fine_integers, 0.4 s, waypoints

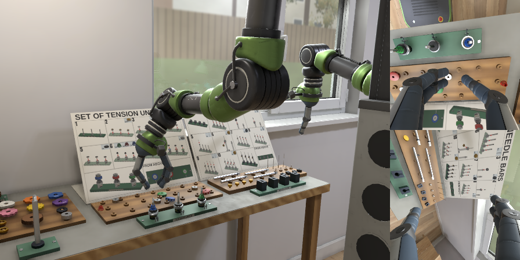R 457 -266 256, 69 -8 -72, 72 4 69, 126, tips 0 -75 146, 12 74 147, -12 74 147. L 443 290 88, -1 -5 -100, 15 99 -5, 23, tips 0 21 146, 12 -20 146, -12 -20 146. Base. Camera -420 669 423, 84 -50 -19, -51 -86 2
45683,-26632,25598,17422,17474,6149,12610,0,-7489,14557,1151,7370,14671,-1152,7371,14671,44311,28964,8842,-2353,-31239,852,2343,0,2065,14587,1151,-1979,14605,-1152,-1998,14641,0,0,0

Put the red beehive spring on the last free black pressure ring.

45685,-26633,25591,17422,17467,6154,12610,0,-7483,14560,1151,7360,14675,-1152,7360,14675,49862,41821,6084,-5736,-30859,59,2359,0,2071,14583,1151,-1988,14599,-1152,-2006,14641,17,-13,-1
